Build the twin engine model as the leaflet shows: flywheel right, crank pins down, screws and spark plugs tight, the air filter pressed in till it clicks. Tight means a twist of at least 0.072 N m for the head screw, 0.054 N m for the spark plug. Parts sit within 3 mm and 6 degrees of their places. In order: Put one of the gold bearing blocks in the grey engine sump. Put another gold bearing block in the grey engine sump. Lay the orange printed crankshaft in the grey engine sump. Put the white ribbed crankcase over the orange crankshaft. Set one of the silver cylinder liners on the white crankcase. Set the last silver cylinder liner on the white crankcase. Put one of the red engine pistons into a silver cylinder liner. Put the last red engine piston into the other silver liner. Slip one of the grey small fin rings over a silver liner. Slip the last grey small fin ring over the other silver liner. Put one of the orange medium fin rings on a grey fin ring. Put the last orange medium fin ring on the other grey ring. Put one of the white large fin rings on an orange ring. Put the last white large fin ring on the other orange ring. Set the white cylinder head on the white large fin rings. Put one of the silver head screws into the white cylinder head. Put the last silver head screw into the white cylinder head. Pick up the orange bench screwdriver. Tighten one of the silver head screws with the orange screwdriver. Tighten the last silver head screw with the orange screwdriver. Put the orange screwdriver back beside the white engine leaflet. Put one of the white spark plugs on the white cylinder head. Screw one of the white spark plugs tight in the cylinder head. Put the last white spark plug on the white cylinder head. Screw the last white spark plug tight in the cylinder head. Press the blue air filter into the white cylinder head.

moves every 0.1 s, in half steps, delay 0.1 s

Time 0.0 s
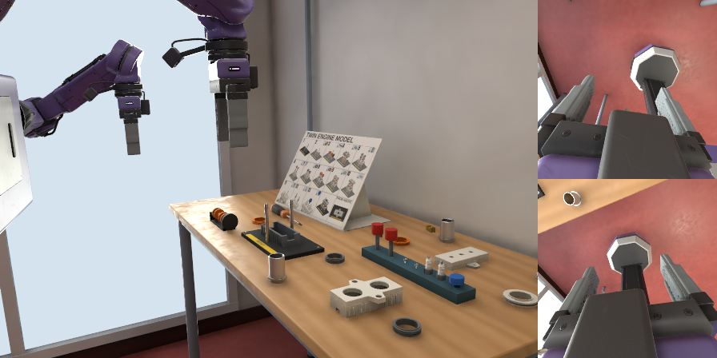C511 R484522434500600500529500404094e448455360 L415535519500600500529500404094e343512545

hold
R500492500
R500482500
R500474500
R499472498
R500478500
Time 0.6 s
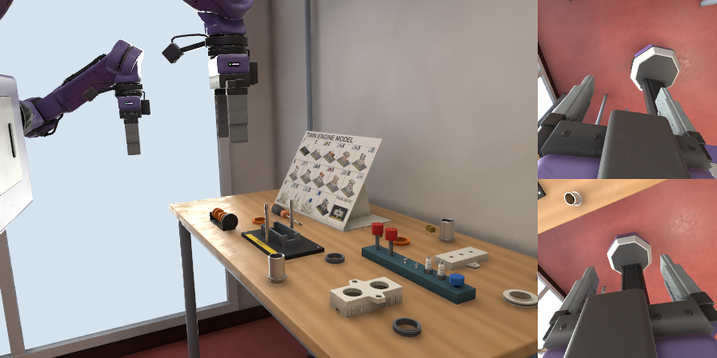C511 R484519434500600500529500404094e447455360 L416535519500600500529500404094e343512545

hold
hold
hold
hold
B500500502
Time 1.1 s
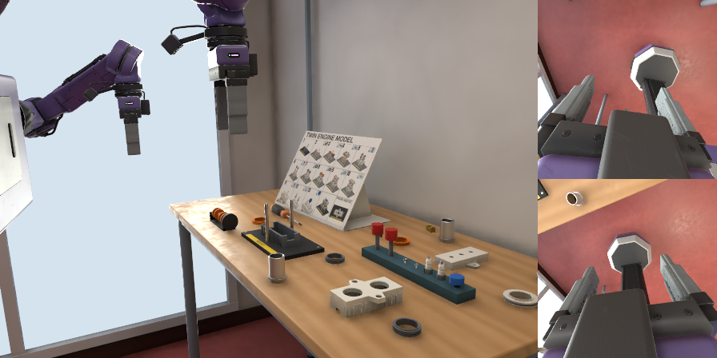C511 R484517435500600500529500404094e447454360 L416535519500600500529500404094e343512545

B500500508
B500500516
B500500524
L498500501 B500500532
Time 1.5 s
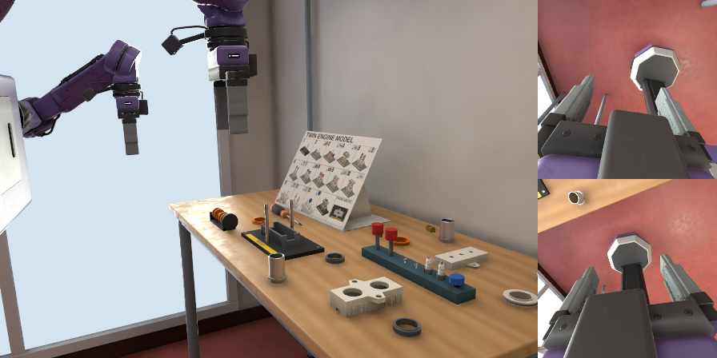C511 R483517439500600500533500406094e449454363 L411535521500600500533500406094e337512544

B500500540
R498500501 B500500547
L498500501 B500500553
B500500559
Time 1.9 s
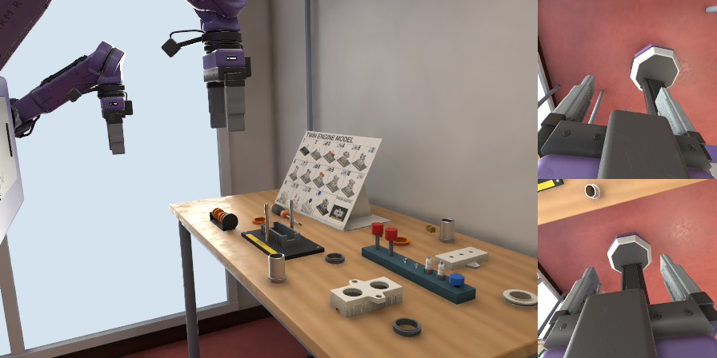C511 R478517455500600500545500411094e454454375 L396535526500600500545500411094e320512539

R498500501 B500500565
L497500499 B500500570
R498498501 B500500575
R498498501 B500500578
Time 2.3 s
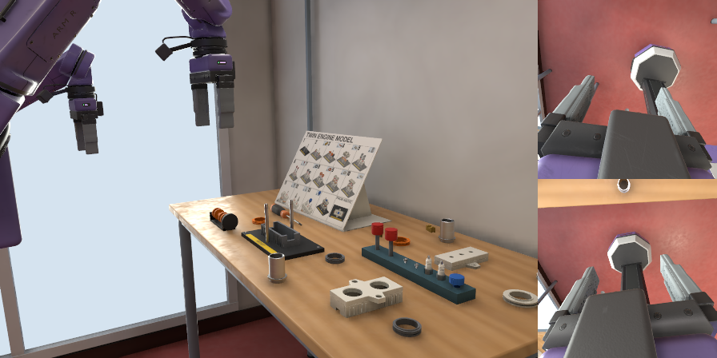C511 R469517474500600500560500420094e460454393 L376535530500600500560500420094e295513528

B500500582
B500500584
B500500586
B500500587
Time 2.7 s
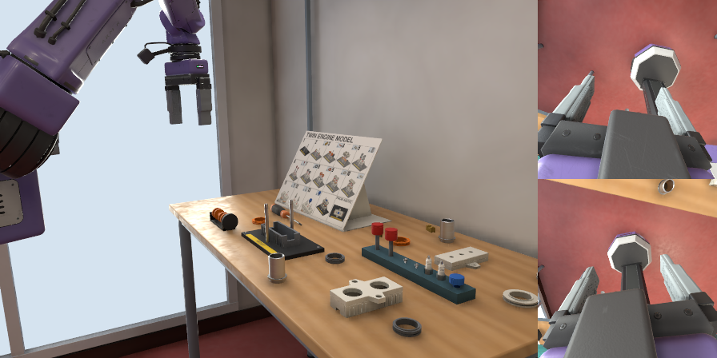C511 R448517500500600500579500439094e461454417 L344535529500600500579500439094e269513508

B500500587
B500500587
L499498498 B500500585
B500500583
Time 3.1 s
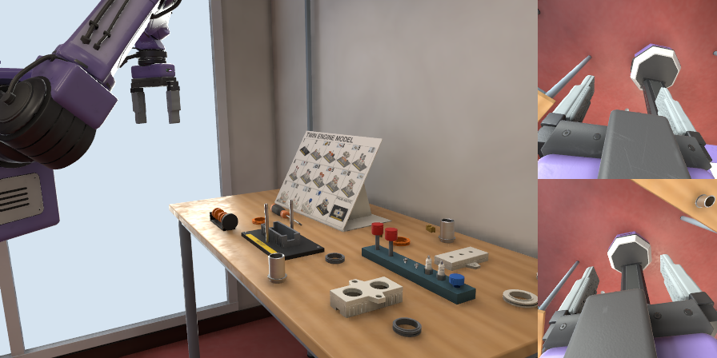C511 R426517516500600500591500458094e456454441 L318535521500600500591500458094e248513481

B500500580
L500500500 B500500577
B500500573
B500500568
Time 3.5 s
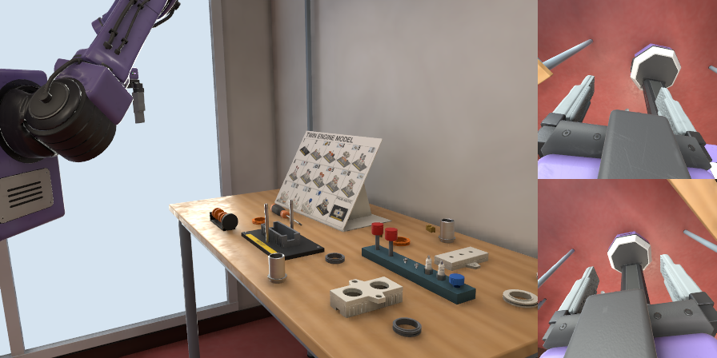C511 R398517528500600500598500482094e447454461 L292535506500600500598500482094e235513453

B500500562
B500500556
B500500550
L503500501 B500500543
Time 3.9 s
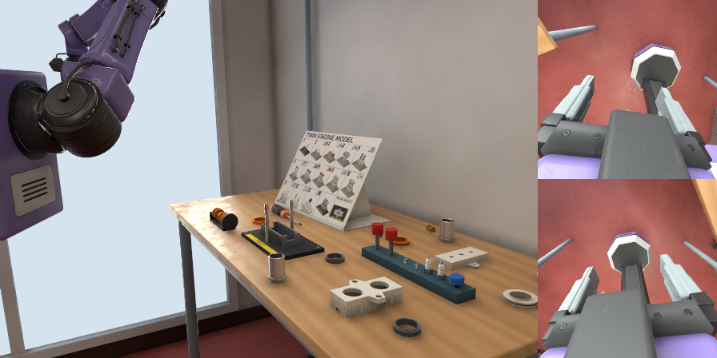C511 R380517532500600500600500497094e438454474 L278535494500600500600500497094e230513431

R503500501 B500500535
B500500527
R504500500 L503498501 B500500520
B500500512
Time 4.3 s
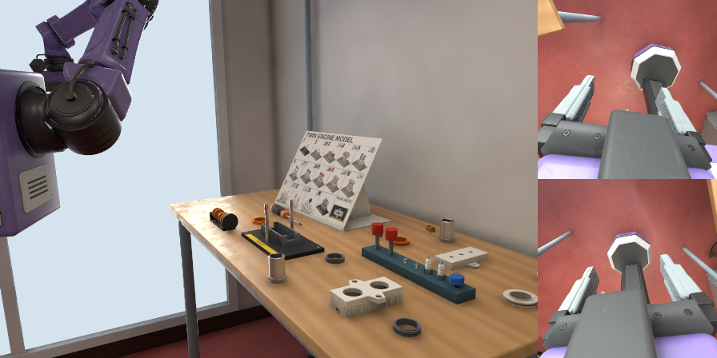C511 R368517533500600500600500507094e432454480 L271535485500600500600500507094e229513420

R504500500 L504498502
B504500495
B509500486
B515500476
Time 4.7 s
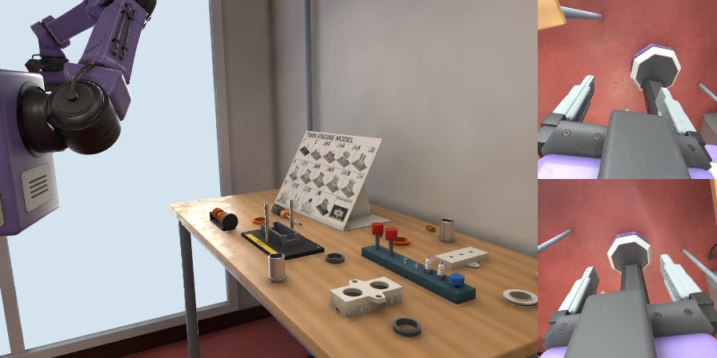C511 R368517533500600500600500507094e433454482 L270534485500600500600500508094e229512422

L501502506 B521499467
B527499459
B532499453
R504502502 L502500503 B537498447
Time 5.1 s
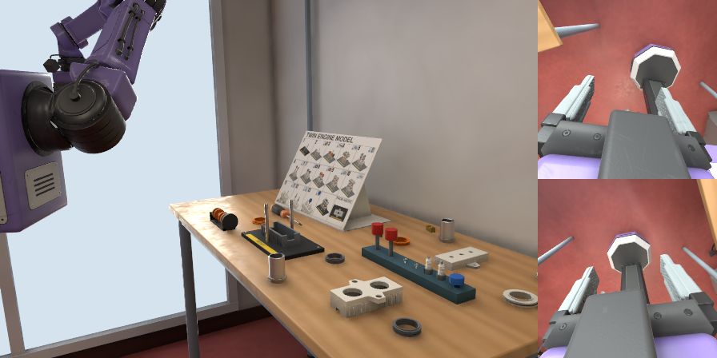C511 R382517544500600500600500496094e440454484 L279535507500600500600500496094e230512448

B542498438
B546497433
L505500504 B549497428
B552496423
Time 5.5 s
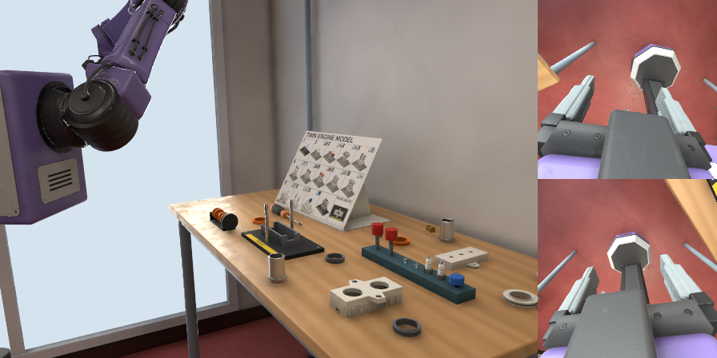C511 R403517555500600500598500479094e453454487 L296535536500600500598500479094e240512492

R504500500 B554496420
B556496418
B557495417
B558495414
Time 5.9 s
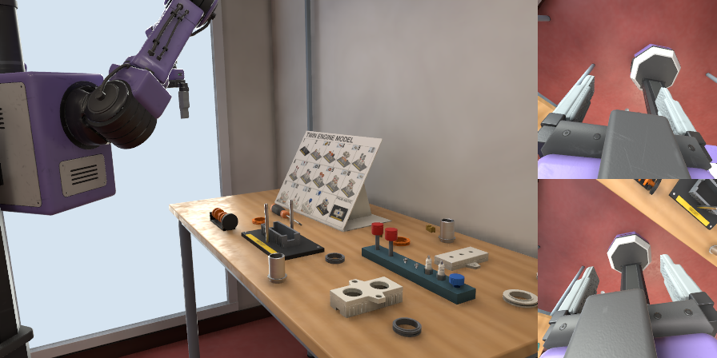C511 R437517565500600500590500457094e469454487 L328535572500600500590500457094e264512542

R503500498 B558495415
B558495418
B556495419
B554496422
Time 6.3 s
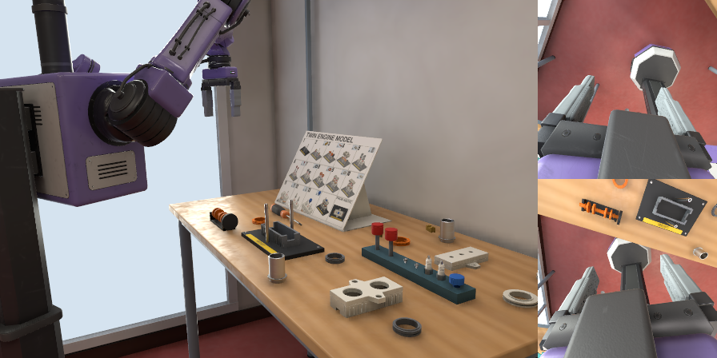C511 R474517566500600500577500436094e485454482 L371535600500600500577500436094e300512587

B551496426
R498498497 B548496430
B544497435
B541497442
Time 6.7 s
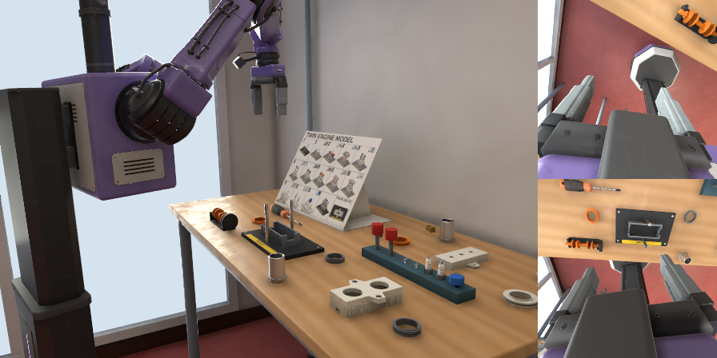C511 R509517559500600500559500419094e498454476 L417535616500600500559500419094e339512617

B536498448
R497498499 B531498455
B525498464
L495498499 B520499471
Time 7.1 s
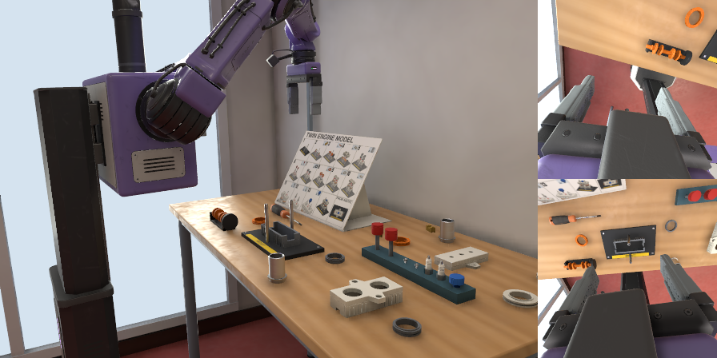C511 R526518552500600500548500412094e506454470 L442535620500600500549500413094e368512632

R495498499 B514499481
B508499488
R494498501 L493500500
hold
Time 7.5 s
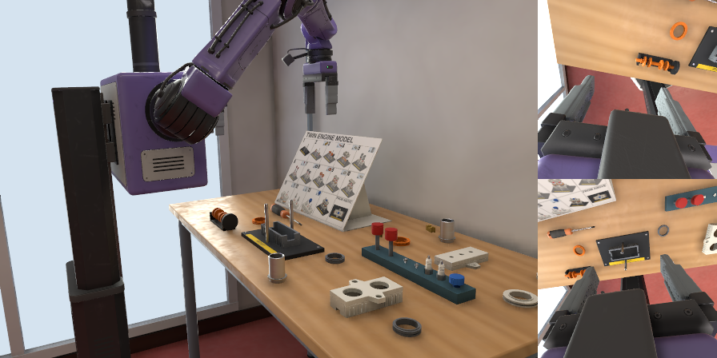C511 R533518549500600500544500410094e508454469 L452535621500600500544500410094e376512636

hold
R500500500
hold
hold
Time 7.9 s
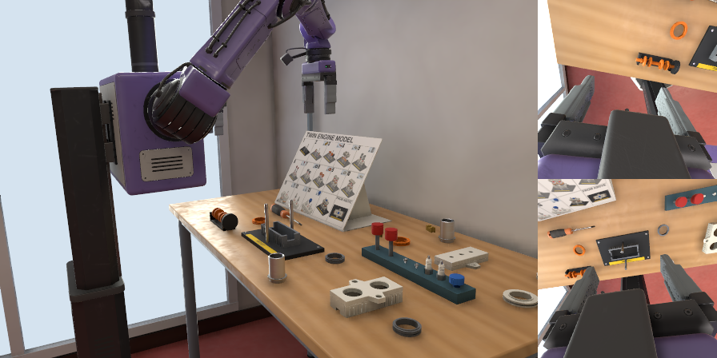C511 R532517549500600500544500410094e508454469 L451535621500600500544500410094e375512635

hold
hold
B500500500
R502500499
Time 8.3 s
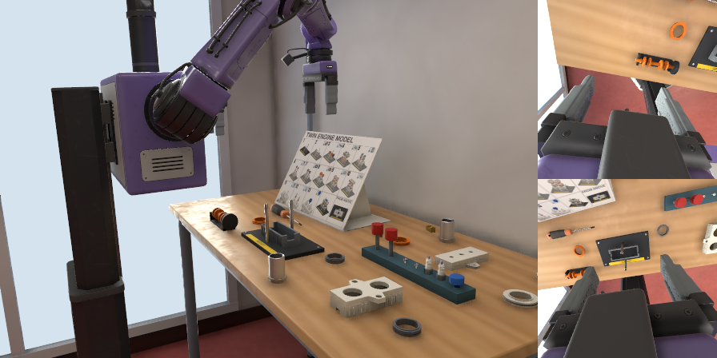C511 R532517549500600500544500410094e508454469 L452535621500600500544500410094e376512636

R508504502501500495500
R516508504503502489500
R526510508506504483500
R535512512509504476500e508506493
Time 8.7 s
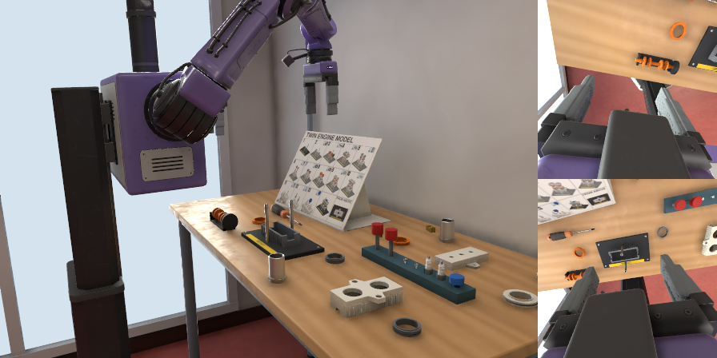C511 R535518549505600501543499410094e508454469 L452535621500600500544500410094e376512636

R546514520514504471500e512508489
R553516527520502466500e514510488
R556512537525502460500e513508486
R553506548533498458500e512510484
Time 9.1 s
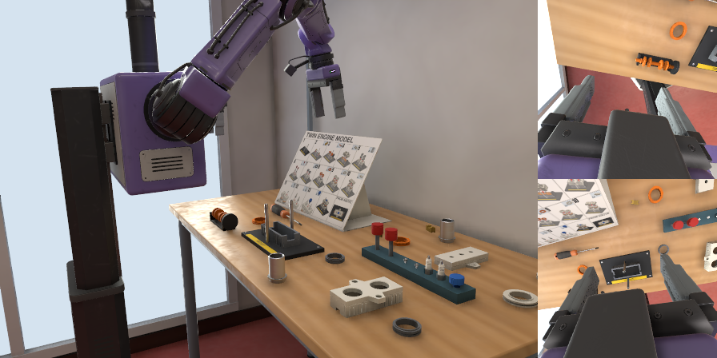C511 R542521553520598509541499409094e510456467 L452535621500600500544500410094e376512636

R545498562540494457500e513510483
R533490573548488459500e515512482
R515478586554482462500e516514479
R492464595563472469500e517514474
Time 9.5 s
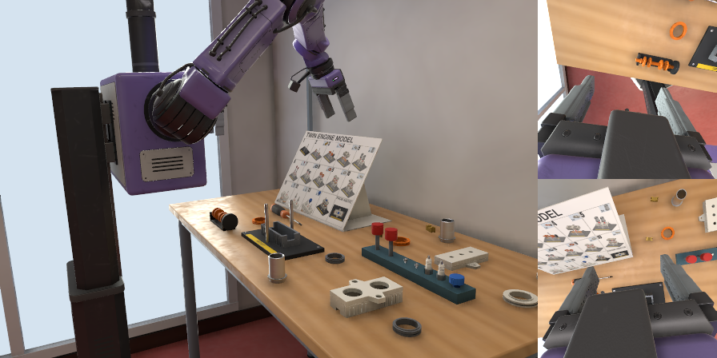C511 R549520563543585531546509411094e512458465 L452535621500600500544500410094e376512636

R475440597570464474500e515514466
R460408592575456478500e515512457
R448380578577448481500e512512449
R432366562572442484500e510512446
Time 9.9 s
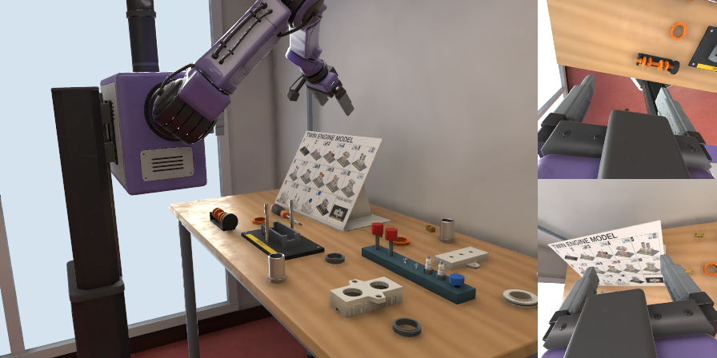C511 R546510579544558568565532431094e514460459 L452535621500600500544500410094e376512636

R410368540565434488500e508514445
R388382518555426491500e508516445
R369400492544418493500e508518445
R356428465530414492500e508520445
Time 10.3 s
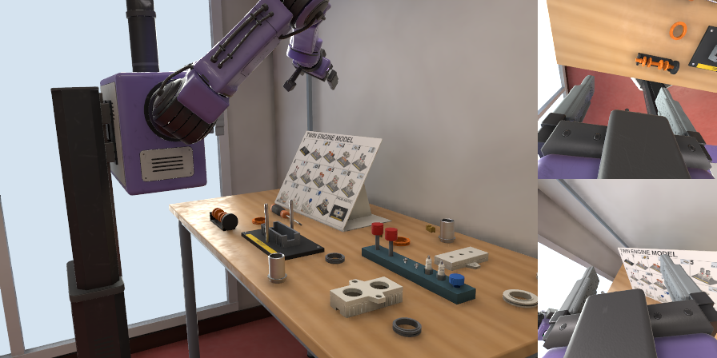C511 R531489586515525596586545475094e515461450 L452535621500600500544500410094e376512636

R352458440514412492500e506522446
R356492414498414489500e504522447
R370524395484418484500e502522448
R391552378469424478500e502522451
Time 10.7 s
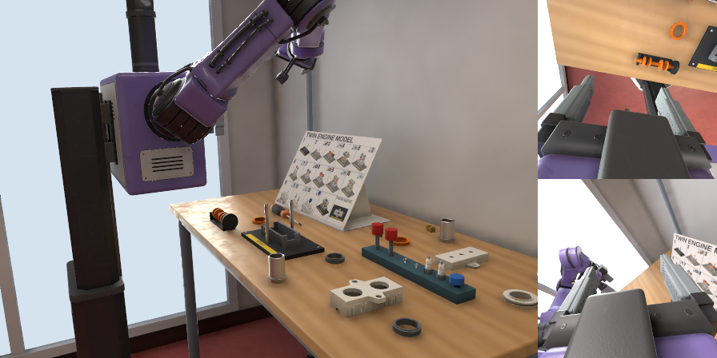C511 R504482574464520591588540526094e515465440 L452535621500600500544500410094e376512636

R416576366459432473500e499524454
R446592358449440467500e497522455
R475602355443450461500e497522458
R505604356440462456500e497522463
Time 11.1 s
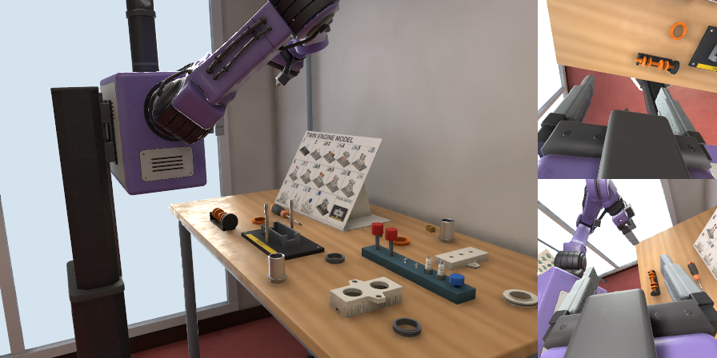C511 R493494554442544568581536546094e515469432 L452535621500600500544500410094e376512636

R532602359438472452500e496520465
R555594367439482450500e495518468
R571582374442490448500e493516472
R581568384446498446500e494516473
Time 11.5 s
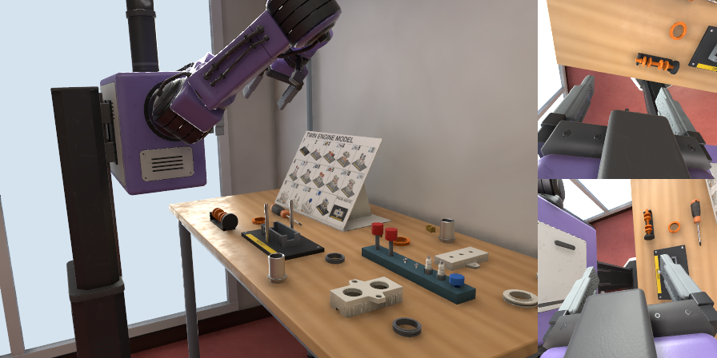C511 R498511531450577539583530548094e514473426 L452535621500600500544500410094e376512636

R587552395451502447500e493514476
R586538405458506450500e494512478
R583528415464508454500e494512481
R575518429469510458500e496510484
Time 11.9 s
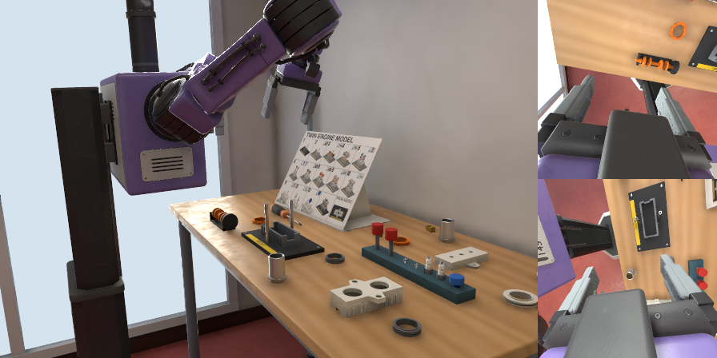C511 R512520513475596516590517540094e513476421 L452535621500600500544500410094e376512636

R566510442475508464500e496508489
R552504454481508472500e498506492
R538500466485506478500e498504492
R525500479490504487500
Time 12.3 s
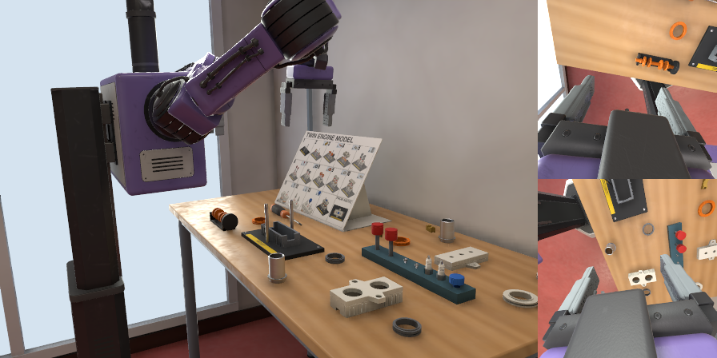C511 R522522504495600503594503534094e513477419 L452535621500600500544500410094e376512636

R512500489495502491500
R504498495498500497500
R502498499
hold
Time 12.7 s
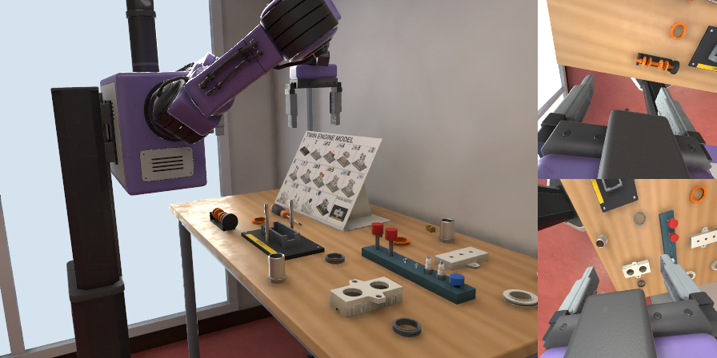C511 R524521502500600500595500533094e512477419 L452535621500600500544500410094e376512636

hold
hold
L512500489500516500500
L526500476500534500500
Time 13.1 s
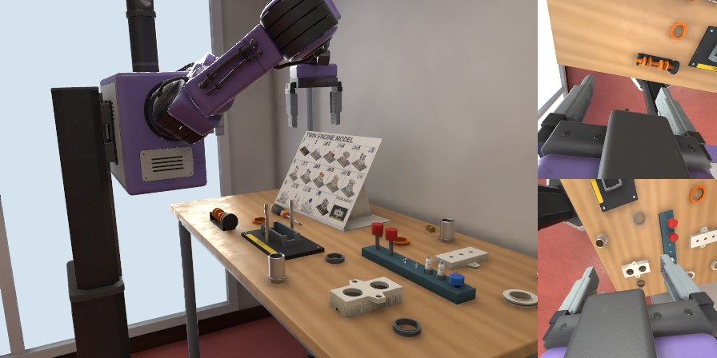C511 R524521502500600500595500533094e512477419 L452535620500600500540500408094e376512636

L546498455500564500500
L562498439500586500500
L571498427500602500500
L577498421499608498500
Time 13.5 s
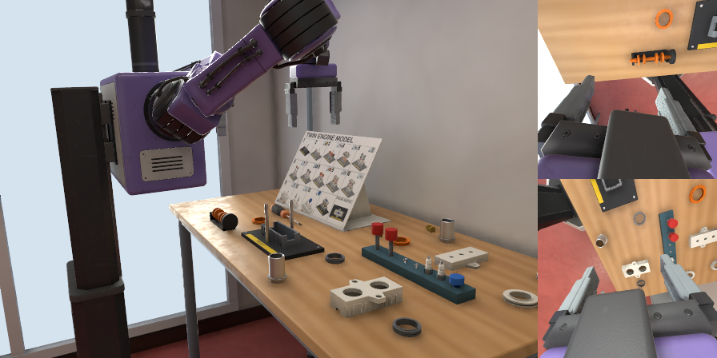C511 R525521502500600500595500533094e512477419 L461535612499600500501500400094e385501639

L578496418499612498500
L576496419499610498500e599436503
L571498427499604498500
L563500434499592498500
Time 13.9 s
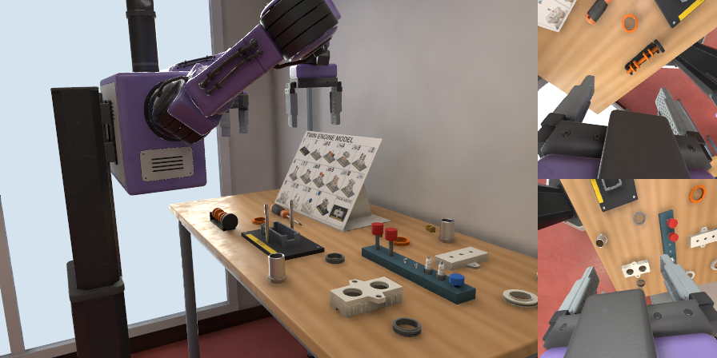C511 R525521502500600500595500533094e512477419 L473534599499600501441500419094e401488639

L549498449498570497500
L535498464498550497500
L519498480499528498500
hold
